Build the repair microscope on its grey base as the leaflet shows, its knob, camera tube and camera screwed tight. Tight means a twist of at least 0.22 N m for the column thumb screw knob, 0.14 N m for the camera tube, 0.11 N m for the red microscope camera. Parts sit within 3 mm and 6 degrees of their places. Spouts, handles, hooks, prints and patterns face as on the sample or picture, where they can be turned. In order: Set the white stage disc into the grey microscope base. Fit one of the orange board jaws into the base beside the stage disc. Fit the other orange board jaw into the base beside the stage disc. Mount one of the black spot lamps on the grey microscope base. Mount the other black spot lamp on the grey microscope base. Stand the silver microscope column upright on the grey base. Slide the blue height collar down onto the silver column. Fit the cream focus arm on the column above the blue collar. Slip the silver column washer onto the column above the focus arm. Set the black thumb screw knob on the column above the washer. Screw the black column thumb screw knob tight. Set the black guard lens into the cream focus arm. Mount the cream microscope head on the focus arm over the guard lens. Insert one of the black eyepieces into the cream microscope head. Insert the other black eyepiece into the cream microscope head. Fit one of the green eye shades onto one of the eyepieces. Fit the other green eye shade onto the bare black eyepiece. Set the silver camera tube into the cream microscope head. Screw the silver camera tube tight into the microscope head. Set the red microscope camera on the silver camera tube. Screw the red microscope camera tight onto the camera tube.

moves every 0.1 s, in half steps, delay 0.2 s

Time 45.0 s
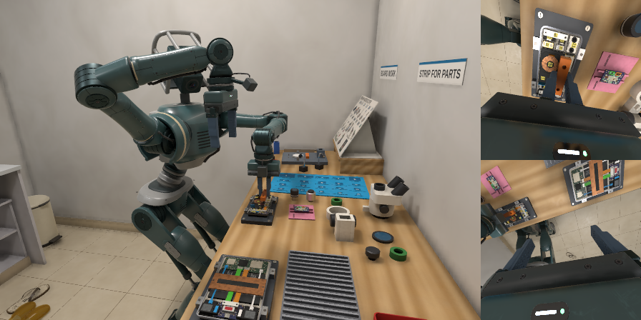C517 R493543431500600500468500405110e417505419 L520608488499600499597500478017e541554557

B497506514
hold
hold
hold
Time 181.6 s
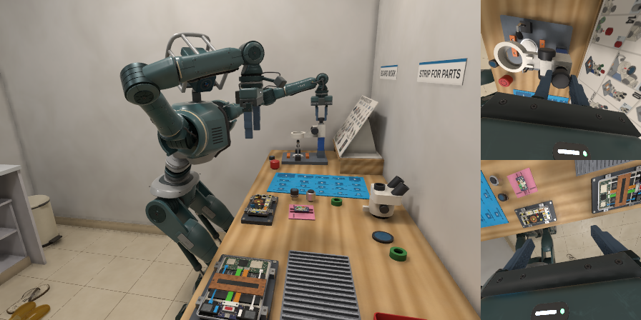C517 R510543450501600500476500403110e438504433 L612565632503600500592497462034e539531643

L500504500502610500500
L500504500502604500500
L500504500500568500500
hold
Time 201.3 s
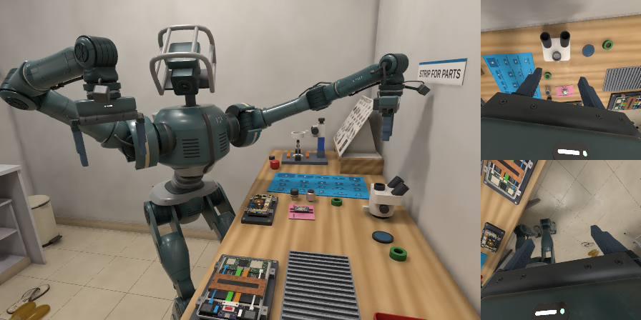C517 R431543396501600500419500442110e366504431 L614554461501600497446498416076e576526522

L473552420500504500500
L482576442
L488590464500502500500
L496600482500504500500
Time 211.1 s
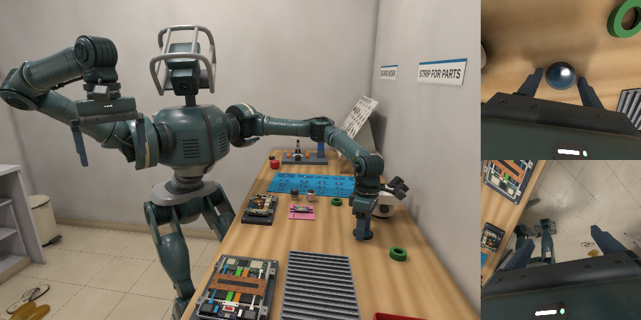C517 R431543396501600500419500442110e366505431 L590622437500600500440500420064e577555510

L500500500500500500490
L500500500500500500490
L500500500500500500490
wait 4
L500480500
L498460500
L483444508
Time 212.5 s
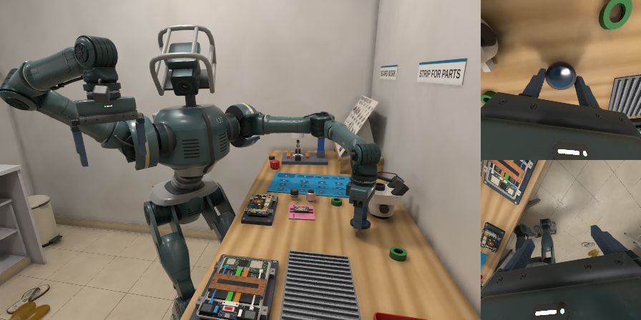C517 R431543396501600500419500442110e366505431 L587612438501600499440500420058e578550513

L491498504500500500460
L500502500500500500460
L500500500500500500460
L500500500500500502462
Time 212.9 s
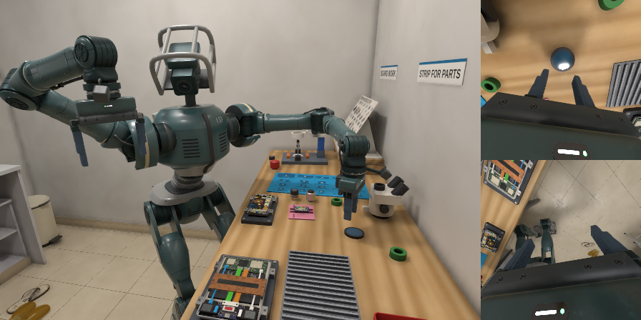C517 R431543396501600500419500442110e366504431 L581608441501600499440500420047e579547516

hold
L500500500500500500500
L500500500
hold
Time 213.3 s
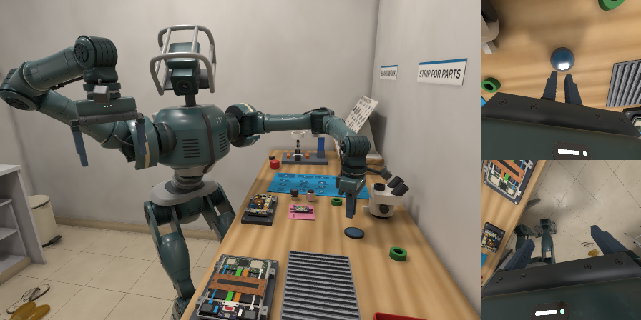C517 R431543396501600500419500442110e366504431 L581608441500600499440499420011e579547516

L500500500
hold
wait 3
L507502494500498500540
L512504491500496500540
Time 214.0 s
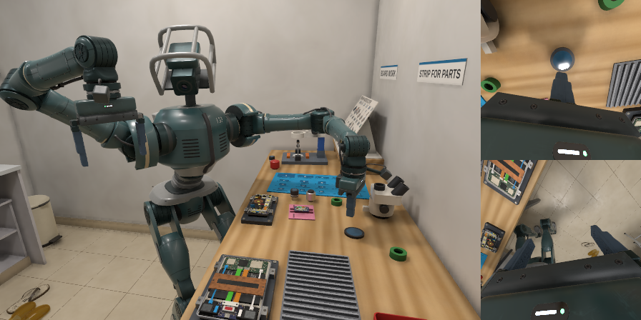C517 R431543396501600500419500442110e366504431 L581608441500600499440500420000e579547516

L514506489500494500540
L511504492500496500540
L507502494500498500540
L504502497500498500540
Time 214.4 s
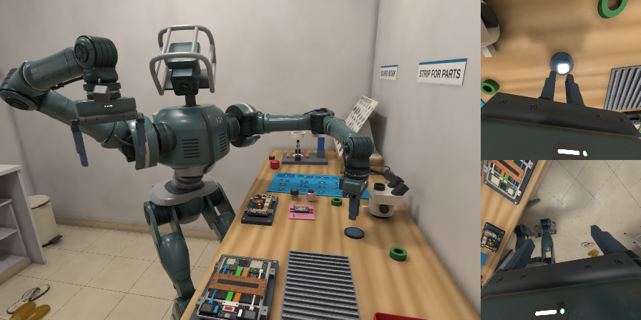C517 R431543396501600500419500442110e366504431 L583609439500600499443500418024e579547514

L502502498500498500540
L502500498500500500535
hold
hold
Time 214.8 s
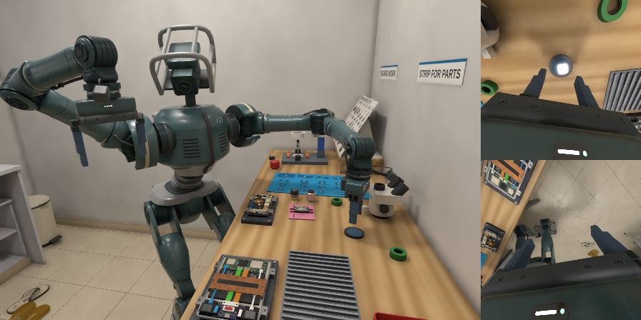C517 R431543396501600500419500442110e366504431 L584609438500600499444500417060e578548513

hold
hold
L500522502
L500544502498498500500
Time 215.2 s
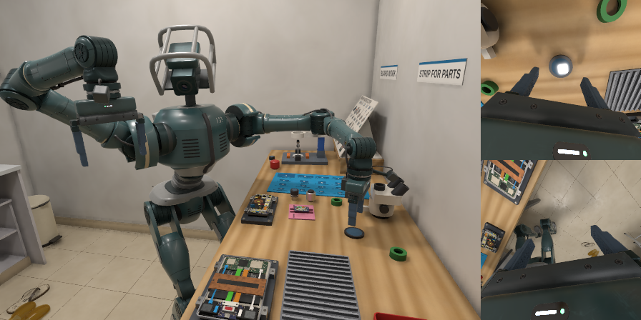C517 R431543396501600500419500442110e366504431 L584609438500600499444500417082e578548513

L500554502
L500550500
L500542498
L500530498
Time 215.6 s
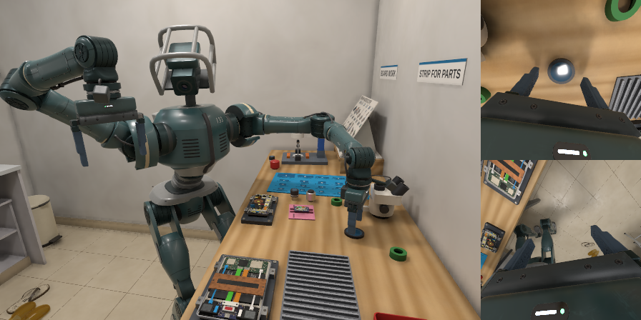C517 R432543396501600500419500442110e366504431 L584618438500600499444499417082e578551513

L500514500
hold
hold
L500500500500500500460
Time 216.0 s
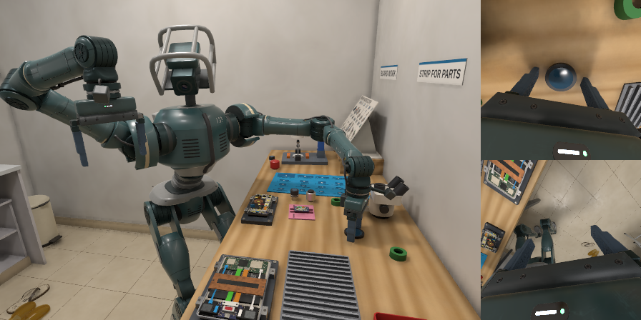C517 R431543396501600500419500442110e366504431 L584623438500600499444499417082e578554513

L500500500500500500460
L500500500500500500460
L500500498500500500460
L500500498500500500460
L500500500500500500490
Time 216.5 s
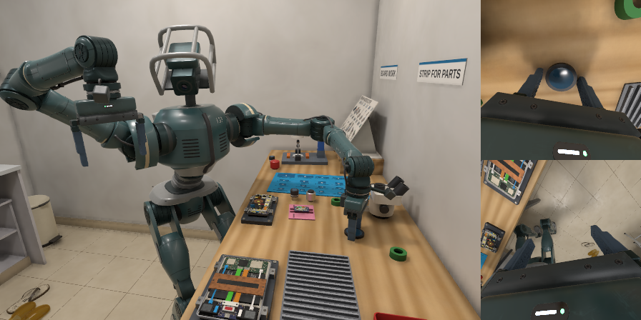C517 R431543396501600500419500442110e366504431 L584623438500600499444499417063e578554513

L500500500500500500490
L500500500500500500490
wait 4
L500482500
L500458500
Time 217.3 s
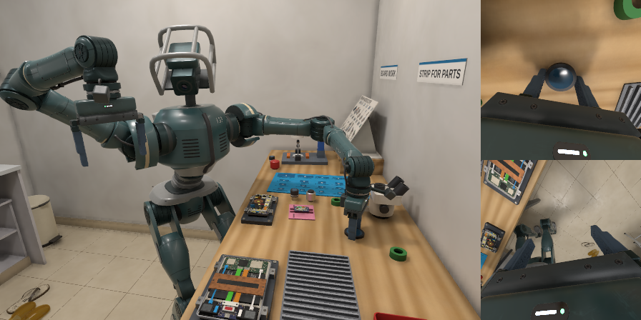C517 R431543396501600500419500442110e366504431 L584623438500600499444499417057e578554512

L499430504
L501418514
L502432549
L503456583
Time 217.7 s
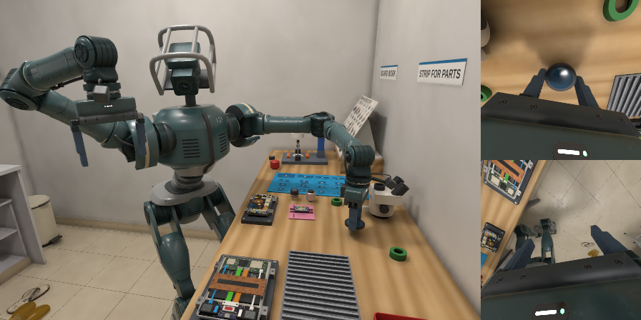C517 R431543396501600500419500442110e366504431 L584613439500600498444499417057e578551514

L504480605
L505492611
L503500614e504496609
L503500612
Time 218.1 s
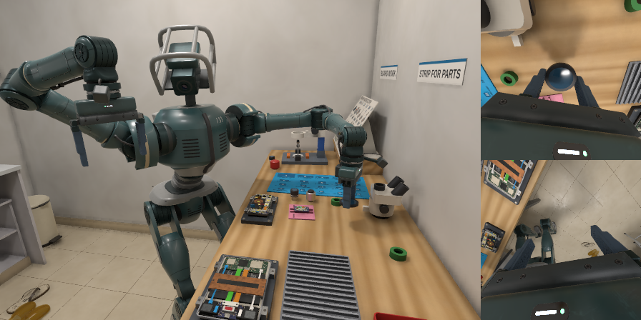C517 R431543396501600500419500442110e366504431 L585604456501600498444499417057e582546529

L503500612
L505500613502500502500
L505500611
L503500612
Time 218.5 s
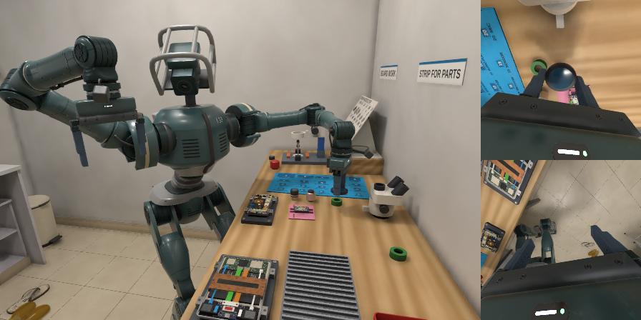C517 R431543396501600500419500442110e366504431 L585604480501600498444499417057e581547553

L503502612
L504502609
L504504609
L502508608
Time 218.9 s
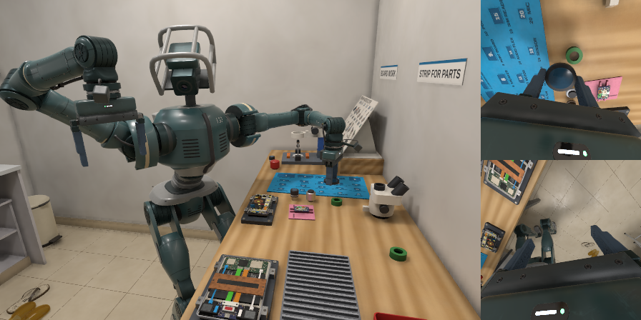C517 R431543396501600500419500442110e366504431 L586604503500600499444499417057e573550575

L503524604502502502500e432518577
L502538589e437520562
L501544555
L500538520
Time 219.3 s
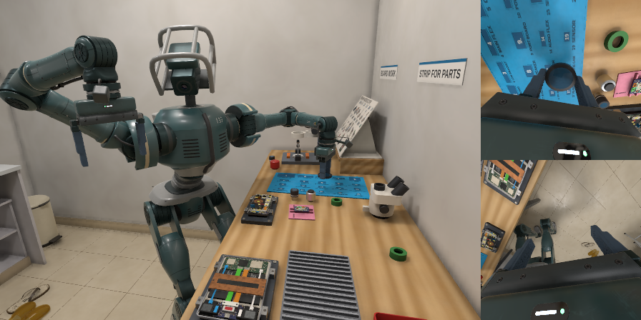C517 R431543396501600500419500442110e366505431 L586608526500600499444500417057e560554594

L501528504
L502516500
L500508500
hold
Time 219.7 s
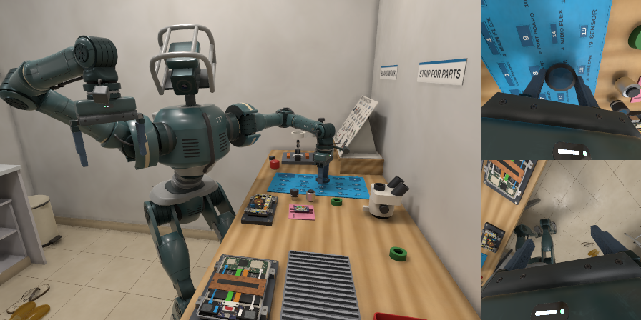C517 R431543396501600500419500442110e366504430 L587615530500600500444500417057e554555598

hold
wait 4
L500514500498500500500
L500528500498500498500
L500530500
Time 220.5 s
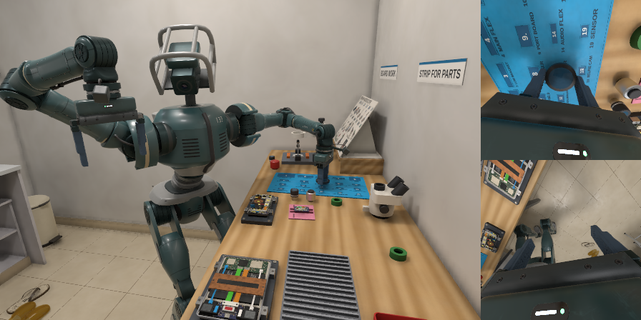C517 R431543396501600500419500442110e366504430 L587616530500600500444500417057e555555598

L500522500
L500514500
L500510500
hold
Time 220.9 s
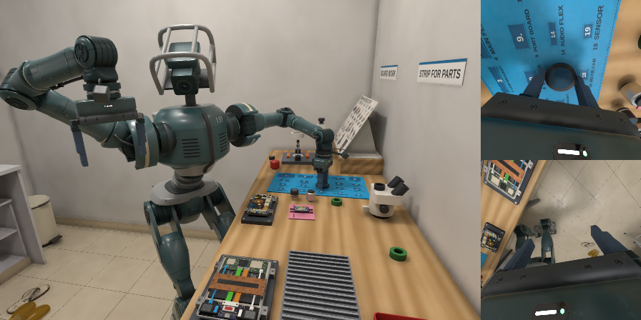C517 R431543396501600500419500442110e366504431 L586621530500600499444499417057e555555598

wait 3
L500502500
hold
hold
L500502500498500500518
hold
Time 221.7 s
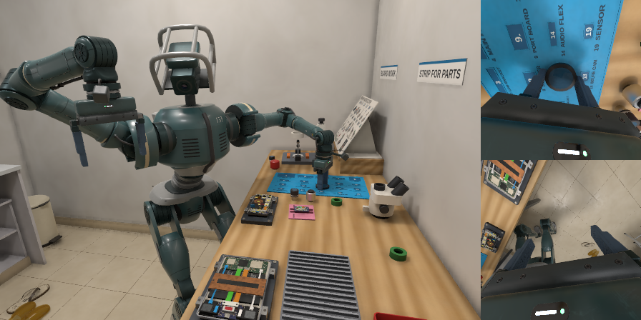C517 R431543396501600500419500442110e366504430 L587622530501600499444499417057e555555598

hold
hold
hold
hold
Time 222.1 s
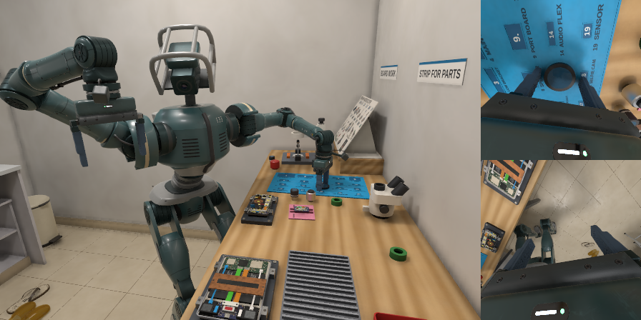C517 R431543396501600500419500442110e366504430 L586622530500600498444498417074e555555598

L501488504502500500500
L503474504
L500454502
L500446500500500500508
L500452500502500500500e500506500
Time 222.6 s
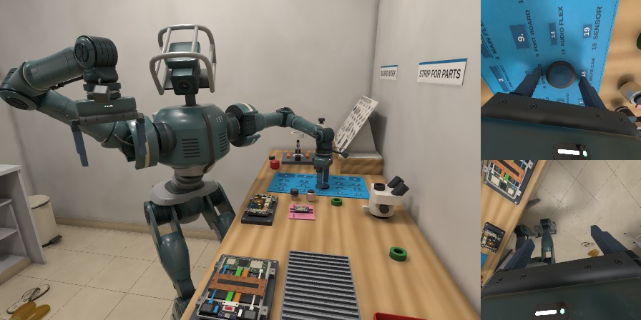C517 R431543396501600500419500442110e366504430 L587618531500600499444499417075e554555599

L500466500502500502500e504506497
L500480500502500502500e504504497
L500488500
L500496500
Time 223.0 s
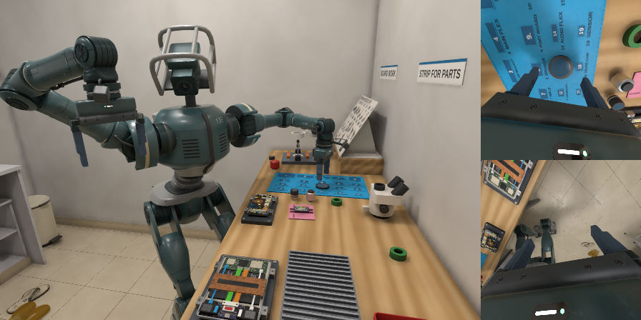C517 R431543396501600500419500442110e366505431 L587609531500600500444500417083e554555599

hold
hold
L500520500
L502542500
L502552502498500500500
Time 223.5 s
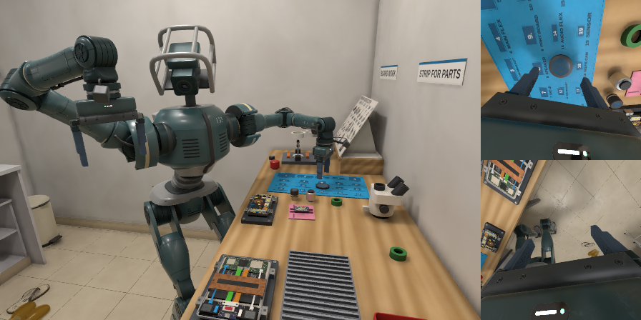C517 R431543396501600500419500442110e366504431 L587608531500600500444500417083e554555599

L500550500
L500540500
L500528500
L500514500
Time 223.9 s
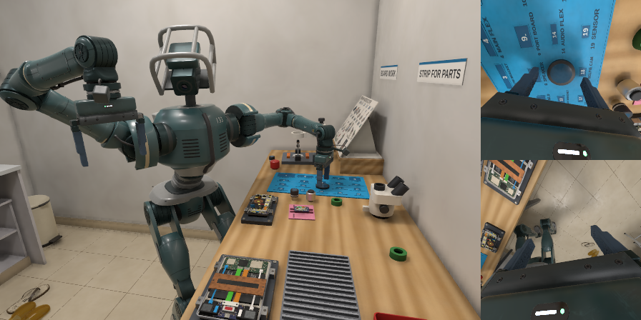C517 R431543396501600500419500442110e366504431 L587618531500600499444499417083e554555598

hold
L500500500
hold
L500500500500500500460
L500500500500500500460
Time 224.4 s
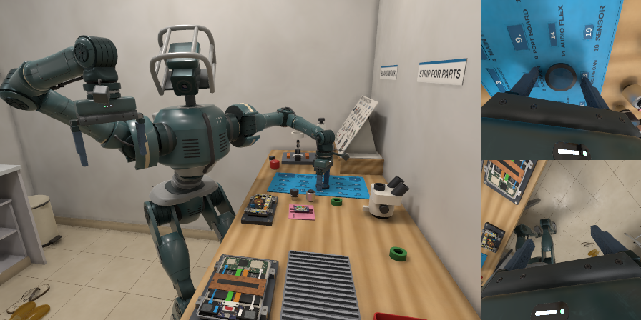C517 R431543396501600500419500442110e366504431 L587622531500600499444499417083e555554598

L500500500500500500460
L500500500500500500460
L500500500500500500460
L500500500500500500490
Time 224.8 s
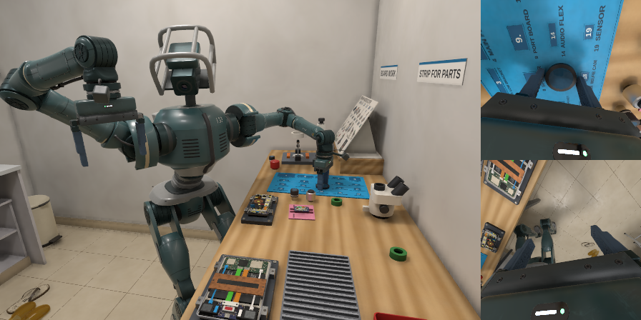C517 R431543396501600500419500442110e366504431 L587622531500600499444499417059e555554598

L500500500500500500490
L500500500500500500490
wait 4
L500484500
L500466502e493508506
L504456518
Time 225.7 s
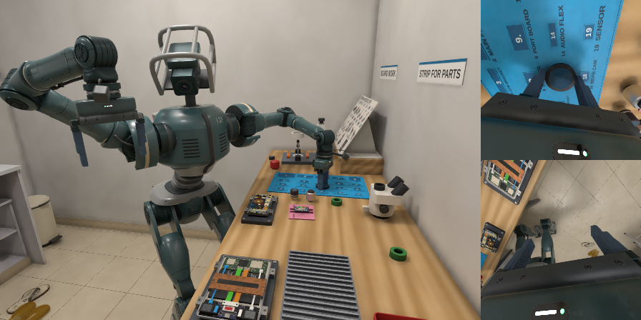C517 R431543396501600500419500442110e366504431 L587622531500600499444499417057e555554598

L510460539
L518480566
L521502579502500502500
L518512568e461506527
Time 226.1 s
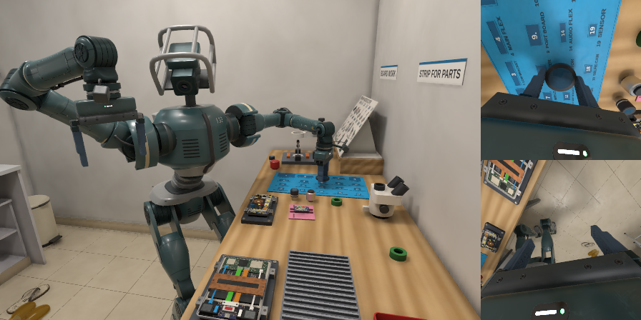C517 R431543396501600500419500442110e366504431 L588613536500600499444499417057e551555601

L513510544
L507506523
L502502512
L501500506
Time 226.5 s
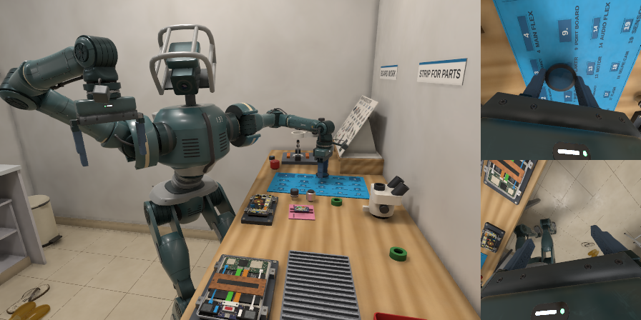C517 R431543396501600500419500442110e366504431 L592615549499600500444500417057e544556606

L501500504
hold
hold
hold
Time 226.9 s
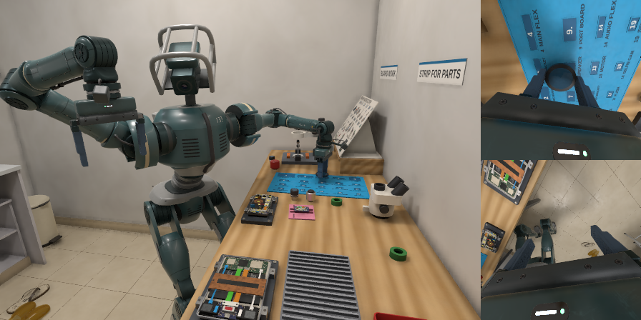C517 R431543396501600500419500442110e366504430 L592615550499600500444500417057e543556606

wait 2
L500514500498500500500
L500528500
L500530500
L500520500
L500514500
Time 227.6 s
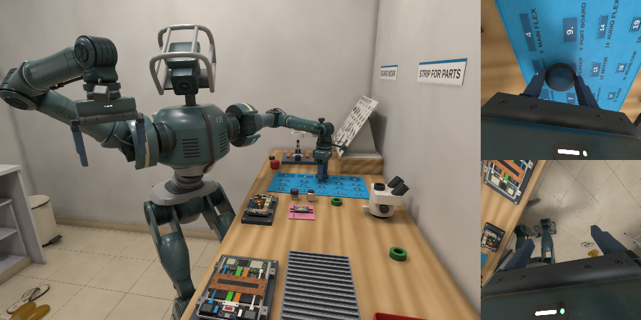C517 R431543396501600500419500442110e366504431 L592618550499600499444499417057e543556606

L500510500
L500506500
hold
hold
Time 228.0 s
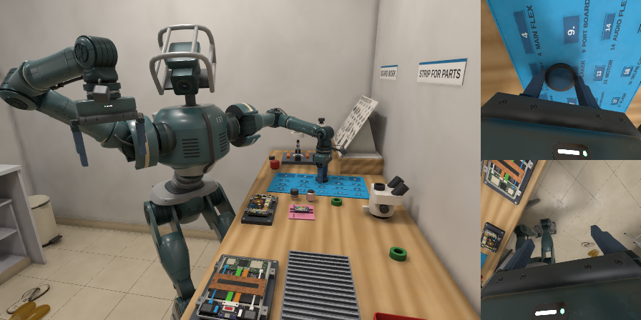C517 R431543396501600500419500442110e366504431 L592622550499600499444499417057e543556606

L500502500500500500500
hold
hold
L500502500500500500518
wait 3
